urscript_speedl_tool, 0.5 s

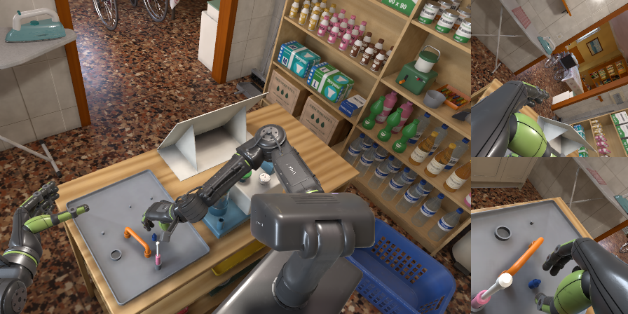R -102 982 606, -3 100 2, -88 -4 47, 34, tips 15 22 124, 24 72 125, 6 71 125, -10 40 66, -21 39 60. L -261 628 447, 60 0 80, 78 -25 -58, 96, tips 15 12 123, 21 -106 124, 4 -106 125, -13 -107 122, -28 -104 102. Base. Camera 1060, 11 71 70, 99 -15 0

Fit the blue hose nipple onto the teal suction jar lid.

speedl(in_tool([-0.009, 0.019, 0.040, 0.00, 0.00, 0.00]), a=5) # right
rq_move(163) # right
set_thumb([0.000, 0.000, 0.000]) # right
set_index([0.000, 0.000, 0.000]) # right
set_middle([0.000, 0.000, 0.000]) # right
set_ring([0.000, 0.000, 0.000]) # right
set_little([0.000, 0.000, 0.000]) # right
speedl(in_tool([0.000, 0.000, 0.000, 0.00, 0.00, 0.00]), a=5) # left
rq_move(0) # left
set_thumb([0.000, 0.000, 0.000]) # left
set_index([0.000, 0.000, 0.000]) # left
set_middle([0.000, 0.000, 0.000]) # left
set_ring([0.000, 0.000, 0.000]) # left
set_little([0.000, 0.000, 0.000]) # left
set_base([0.000, 0.000, 0.000])
